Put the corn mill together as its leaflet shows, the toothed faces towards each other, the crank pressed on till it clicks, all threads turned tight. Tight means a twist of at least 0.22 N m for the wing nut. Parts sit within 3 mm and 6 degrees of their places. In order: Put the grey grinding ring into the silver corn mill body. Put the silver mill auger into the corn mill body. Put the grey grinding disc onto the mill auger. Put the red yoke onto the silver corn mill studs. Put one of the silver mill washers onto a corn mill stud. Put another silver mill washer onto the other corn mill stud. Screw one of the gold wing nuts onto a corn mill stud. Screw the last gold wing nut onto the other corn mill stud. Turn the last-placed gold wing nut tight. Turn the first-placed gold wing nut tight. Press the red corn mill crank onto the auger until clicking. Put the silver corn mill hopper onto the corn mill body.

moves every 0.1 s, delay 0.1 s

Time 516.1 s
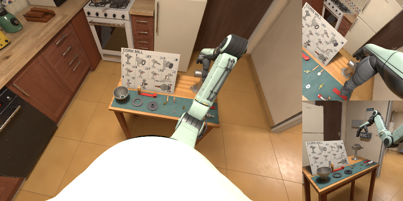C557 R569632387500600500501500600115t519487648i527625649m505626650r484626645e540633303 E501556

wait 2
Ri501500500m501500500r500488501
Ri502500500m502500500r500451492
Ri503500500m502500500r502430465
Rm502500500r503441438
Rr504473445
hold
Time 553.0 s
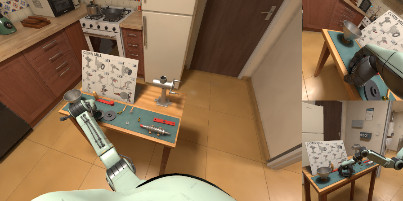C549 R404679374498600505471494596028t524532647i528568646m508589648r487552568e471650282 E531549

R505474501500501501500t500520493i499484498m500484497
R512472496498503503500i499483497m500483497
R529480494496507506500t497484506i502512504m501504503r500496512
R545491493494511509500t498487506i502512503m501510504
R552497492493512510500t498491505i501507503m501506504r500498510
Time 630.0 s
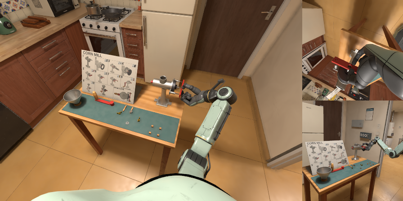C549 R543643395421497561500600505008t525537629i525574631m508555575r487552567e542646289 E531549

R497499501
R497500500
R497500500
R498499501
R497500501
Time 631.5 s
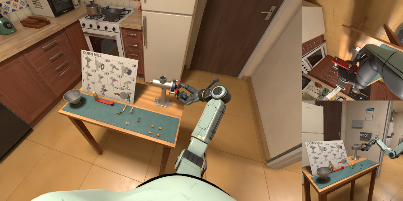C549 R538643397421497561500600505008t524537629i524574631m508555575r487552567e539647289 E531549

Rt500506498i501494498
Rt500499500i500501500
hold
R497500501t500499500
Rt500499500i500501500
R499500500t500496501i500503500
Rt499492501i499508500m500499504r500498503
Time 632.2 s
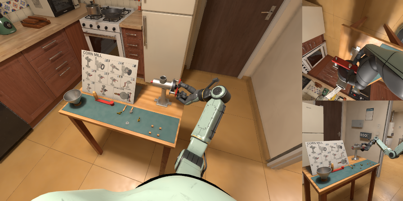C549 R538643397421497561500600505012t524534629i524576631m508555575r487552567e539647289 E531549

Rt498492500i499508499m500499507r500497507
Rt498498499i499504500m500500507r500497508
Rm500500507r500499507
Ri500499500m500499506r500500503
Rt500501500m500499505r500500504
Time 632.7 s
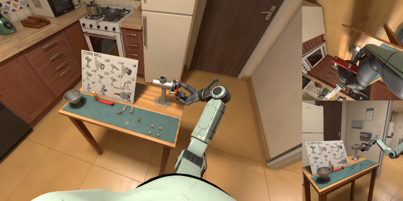C549 R538643397420497561500600505020t522529629i523583631m508553586r487549575e539647289 E531549

Rt500501500m500499504r500500505
hold
R499500501t500501500i500498500r500500505
R504500499t500501499r500500502
R512500496t500505498i501495498m500500498r500500499
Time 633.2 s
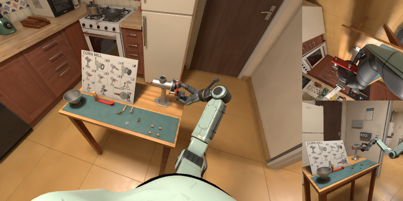C549 R539643396420497560500600505017t522530629i523581631m508552590r487548580e539647289 E531549

R524500492t500508497i501492497m500499496r500500496
R531501488501499498500t500508498
R522507484503496493500t500498502i499503502m500500502r500500502
R507513482505493489500t500495502m500500503
R495515482505491487500m500501502
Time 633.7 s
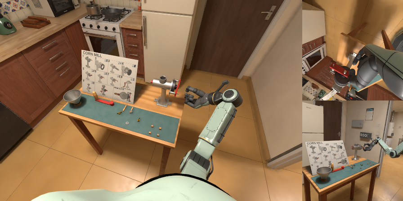C549 R549646389417502556509599510012t522534628i523579630m508552589r487548579e543647286 E531549

R491514484505491485500m500501501
R489513485505491485500
R487512487505490486500
R485511488505490486500
R484510489505490486500
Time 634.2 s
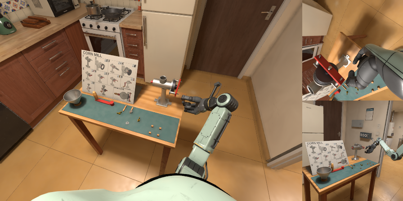C549 R543654380411522541533591524015t522532628i523580631m508552590r487548580e537652281 E531549

R482508490505490486500
R481507491504490486500
R480507492504491486500
R478507492504491486500
R476505493504490487500
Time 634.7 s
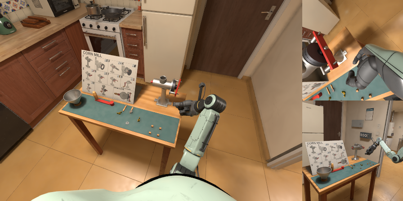C549 R532660374414543528551577539015t522532628i523580631m508553590r487548580e529656277 E531549

R476504494504489487500
R475503495504489486500
R474503495503490486500
R473503495503490486500
R472503495503490486500
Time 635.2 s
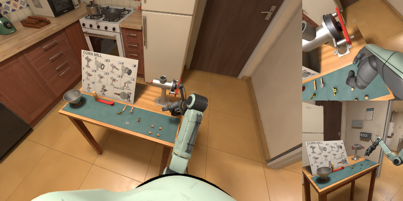C549 R518663370425564515560558555015t522532628i523580631m508553590r487548580e520659275 E531549

R471502496503490486500
R470501496503489487500
R470501496503489487500
R470501497503489486500
R469500497502489486500
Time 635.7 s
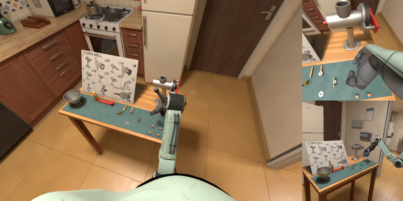C549 R503664368443582505560537571015t522532628i523580631m508553590r487548580e511661273 E531549

R468501496502489487500
R468501496502489487500
R468500496502489487500
R467500496503489487500
R467500496503489486500
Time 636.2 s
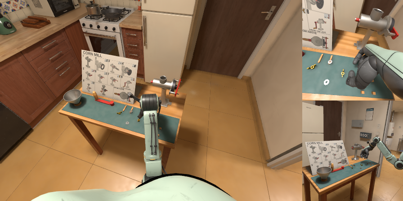C549 R486665365466594500551519584015t522532628i523580631m508553590r487548580e502661272 E531549

R467500495502489486500
R467500495502490487500
R468501495502490487500
R470501494502490488500
R475504495501491490500
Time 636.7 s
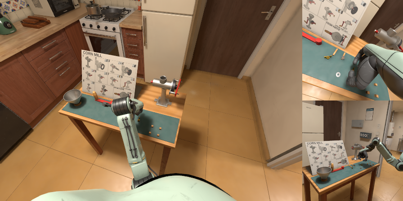C549 R469665362492600500537503593015t522532628i523580631m508553590r487548580e493661270 E531549

R480507496501493492500
R489509498501496496500
R497511499
R500507500
hold
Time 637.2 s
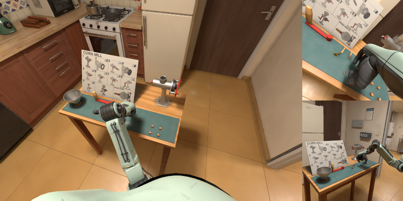C549 R464670361500600500530500595015t522532628i523580631m508553590r487548580e491661268 E531549

R500500500
hold
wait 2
R500506500
R500514500
R501521500
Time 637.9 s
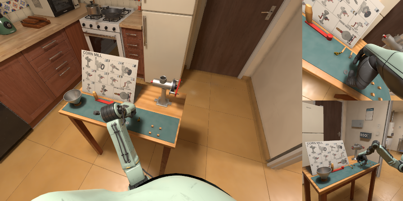C549 R464673361500600500530500595015t522532628i523580631m508553590r487548580e492662266 E531549

R501526500500501500500
R500523500
R500516500500500500500
R500511499
R500508499
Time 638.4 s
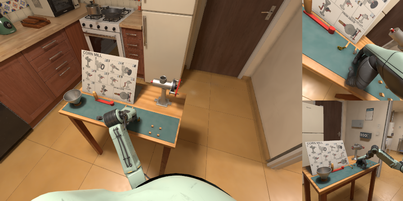C549 R464684361500600500531500595015t522532628i523580631m508553590r487548580e494663262 E531549

R500504500
hold
Ri500501500
hold
Rt500501500i500499500
Rt500505500i500496501
hold
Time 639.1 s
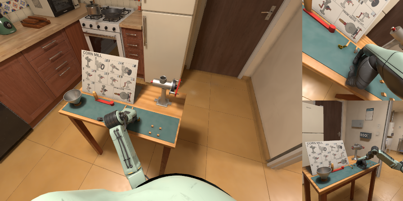C549 R464685361500600500531500595013t522534628i523579630m508553590r487548580e495663262 E531549

Ri501496500
Rt500502500i501495500
Ri501495500
Rt500502500i500496500
Rt500502500i500496500
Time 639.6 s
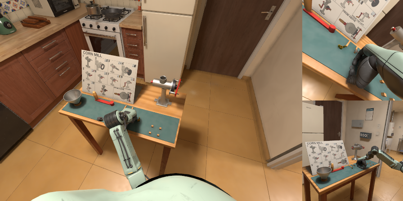C549 R464685361500600500531500595005t522538629i524573630m508553590r487548580e495663262 E531549

Rt500503500i500496500
R500500500t500498500i500500501
Rt500500499i500499499m500500499r500500499
Rt500502498i500498498m500500496r500500497
Rr500500496
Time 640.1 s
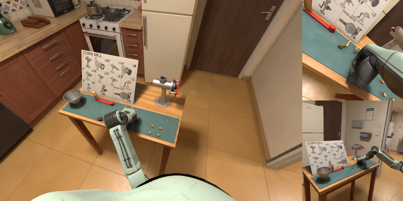C549 R464685361500600500531500595004t522538628i524571630m508553588r487548578e495663262 E531549

Rt500504499i500496499m500500496
Ri501496499m500500496r500500497
Rt500503499i500497499m500500496r500500497
Rt501502499i500498499m500500496r500500497
Rr500501498
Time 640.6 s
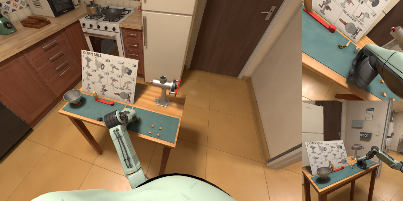C549 R464685361500600500531500595004t522538628i524571630m508553581r487548573e495663262 E531549

Ri500498500
Rr500501499
R500501500
hold
Rt500503499i500498499
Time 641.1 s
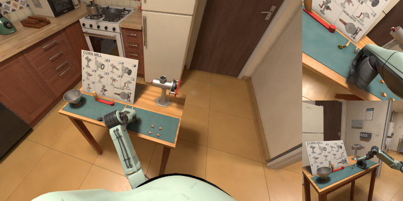C549 R464685361500600500531500595004t522538628i524570630m508553580r487550572e495663262 E531549

Rt500504499i500497499r500501499
Rm500501498r500501498
Rt501505498i501496498m500501497r500501498
R500499500t501506498i501495498r500501498
R500496500m500500498r500501498
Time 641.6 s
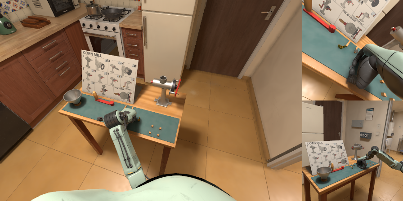C549 R464684361500600500531500595004t522538629i524570630m508554578r487551569e495663262 E531549

R500491500t501505498
R500481500t500503499i500497499
R503474500500501501500i500498499m500500501r500499501
R515476500498504505500m500500503r500499502
R529482500497506510500r500499503
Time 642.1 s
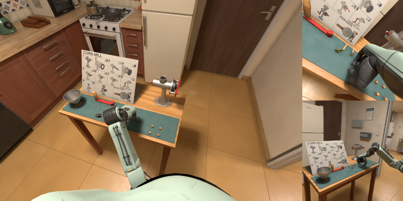C549 R467674361496600499533502594004t522539629i524570631m508553578r487551569e494662266 E531549

R538490500497508514500t501503498
R541496500497509515500i501497498
R541498501496509515500t501504498i501496498m500500499r500500499
R541498502496510515500m500500498r500501498
R541498504496510515500t501505498i501495498m500500497r500501497
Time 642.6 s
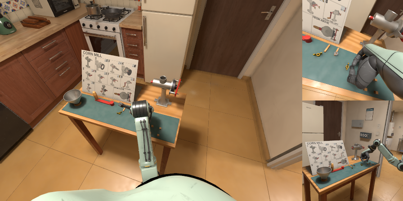C549 R487671362468594496546519587004t522539629i524571630m508554578r487551570e504663266 E531549

R541498504496509515500t501506498
R541497505497508515500
R540496507497509515500t501507497i501494497
R539496508496509515500
R539496509496508515500
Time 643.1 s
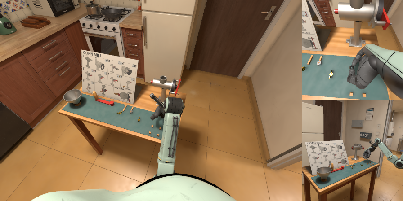C549 R509669365440580497551540576004t522539629i525571631m508553576r487551568e515661271 E531549

R539495511496508514500
R538494512496509515500
R536493513496509515500
R534493514496508515500
R533492517495508515500
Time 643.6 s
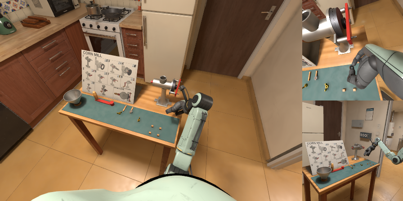C549 R528664372419558503546561564004t522539629i525571631m508553576r487551568e528655280 E531549

R532491519495509515500
R530490520495509514500
R527489521495508514500
R525487524495509515500
R524487526495509515500
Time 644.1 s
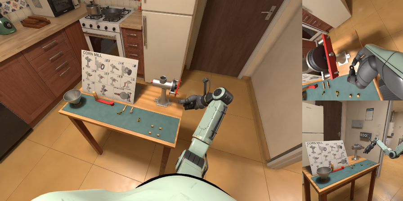C549 R544657385406532512534580550004t522539629i525571631m508553576r487551568e543644291 E531549

R521485528495509514500
R518483530495509514500
R515482531494509514500
R512482532494509513500
R507484529495508511500
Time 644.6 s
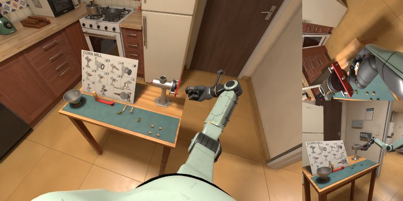C549 R553647402404507525516592537004t522539629i525571631m508553576r487551568e553628303 E531549

R501488524496506508500
R494493515498504504500
R490497508
R493500503
hold
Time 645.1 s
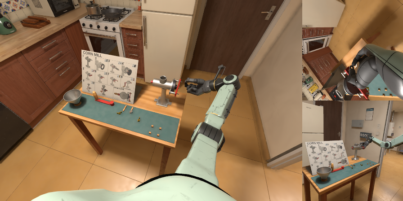C549 R551643410405500531511594532004t522539629i525571631m508553576r487551568e554623307 E531549

hold
hold
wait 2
R499500500
R496500500500501499500
R494500500500502499500
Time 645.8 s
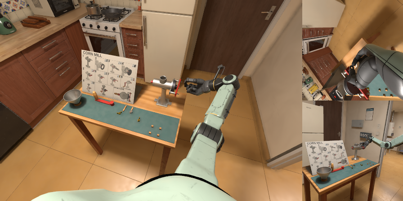C549 R551643410405501532512594532004t522539629i525571631m508553576r487551568e553624307 E531549

R494501500499503499500
R495501500499503499500
R496500501
R496501501
R497500501
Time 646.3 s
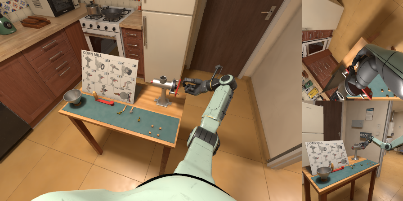C549 R548643411406503535514594531004t522539629i525571631m508553576r487551568e550628306 E531549

R497500501
R496500501
R496500501
R496500501
R496500501
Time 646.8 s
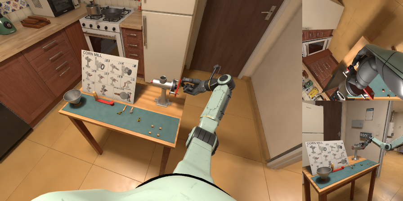C549 R546643411406503535514594531004t522539629i525571631m508553576r487551568e549628306 E531549

R496500501
R497500501
hold
Rt502506498m500501499
hold
hold
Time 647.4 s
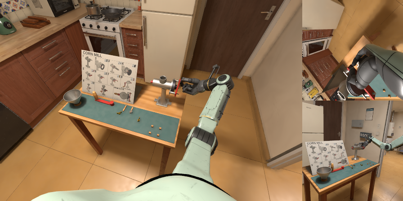C549 R545643411406503535514594531004t523539629i525571631m508554576r487551568e549629306 E531549

Rt501504499i500496498
R499500500t500501500i500499500
Rt500499500i500501500
hold
Rt500498500i500502500
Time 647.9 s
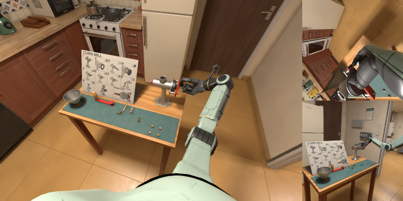C549 R545643411406503535514594531005t523539629i525571631m508554575r487551568e549629306 E531549

Ri500502500
Rt500494500i500505500
Rt500490501i499510500m500499506r500498505
Rt500490501m500497509r500499506
Ri499504500m500498509r500499506
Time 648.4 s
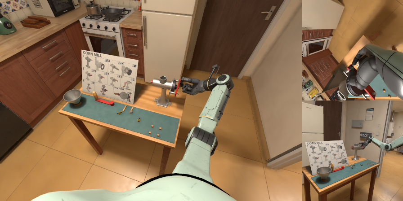C549 R545643411406503535514594531016t523531629i524579630m508553579r487550571e549629306 E531549

Rt499500500m500500507r500499506
Rt500504500m500501505r500499505
R500500500r500499504
hold
Rm499500501
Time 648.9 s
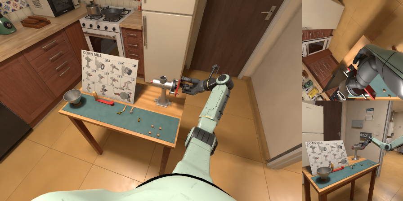C549 R545644412406503535514594531016t522531629i523581630m508553589r487549579e548629306 E531549

R502500499r500500501
R509500497m500500501
R516500492500499500500
R523502485502498499500
R521505477504496496500
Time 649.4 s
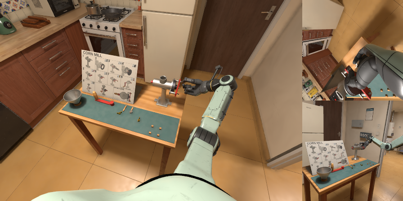C549 R551644408406503534514594532016t523532629i523581630m508553590r487549580e552628304 E531549

R505508469507493493500
R490510466510491491500
R484511465511490490500
R483511466510489490500
R483510469510488490500
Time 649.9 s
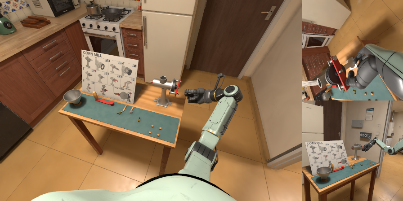C549 R548650389403515520523583550016t523532629i523581630m508553590r487549580e547642292 E531549

R482509472510488490500
R481509474510489490500
R480508476510488490500
R480507479510488490500
R479507481509489490500
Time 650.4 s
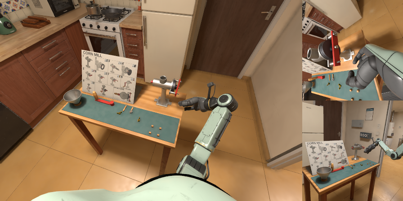C549 R538655374406533504526566571016t523532629i523581630m508553590r487549580e539651282 E531549

R478506483509488491500
R477505485509488491500
R478505487509488490500
R477504489508488490500
R476504491508488490500
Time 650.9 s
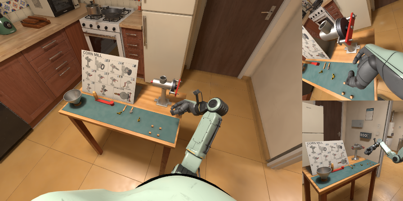C549 R526659365415552491520548586016t523532629i523581630m508553590r487549580e531656277 E531549

R476504493509488490500
R476503495509488491500
R475502496508488491500
R475502497508488490500
R474502499508488490500
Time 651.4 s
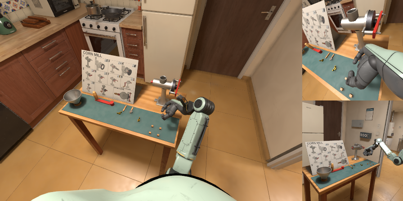C549 R512662362430569483506530595016t523532629i523581630m508553590r487549580e523659274 E531549

R474502501508488491500
R475501502508488491500
R475501503508488491500
R475501505508487491500
R475501506508487491500
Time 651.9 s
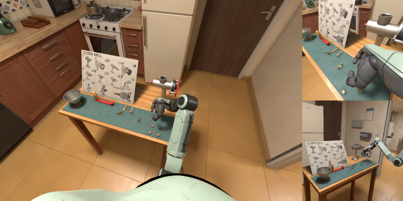C549 R499663363449584480486515598016t523532629i523581630m508553590r487549580e517659276 E531549

R475500507508488491500
R475500509508488491500
R475500510507487491500
R475500510507487491500
R476500512508487491500
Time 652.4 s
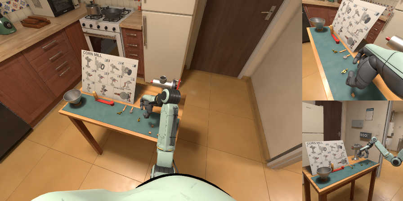C549 R486664368470594482464506593016t523532629i523581630m508553590r487549580e511657281 E531549

R476500513508487492500
R477499513508487492500
R478499514508486492500
R478499515508487492500
R479499516508487492500
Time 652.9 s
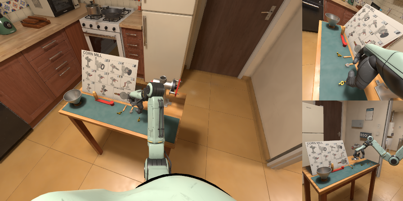C549 R473664377490599492441501581016t523532629i523581630m508553590r487549580e505654288 E531549

R481500515507488493500
R485503513506490494500
R489507508504493496500
R495509504502497498500
R499509501
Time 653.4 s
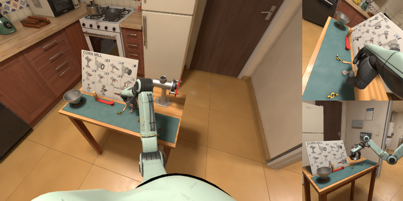C549 R467667383501600499429501570016t523532629i523581630m508553590r487549580e501651292 E531549

R500506500
hold
hold
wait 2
R501505500
R501512500
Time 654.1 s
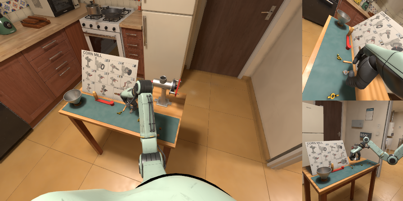C549 R467668383501600500429501570016t523532629i523581630m508553590r487549580e501652291 E531549

R500520500
R500525500501500501500
R500523500
R501517500
R501512499
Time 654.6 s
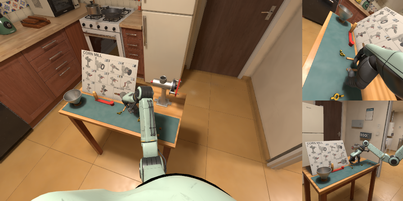C549 R467680383500600500429500570016t523532629i523581630m508553590r487549580e501655286 E531549

R500507500
R500503500
hold
R500500500
hold
hold
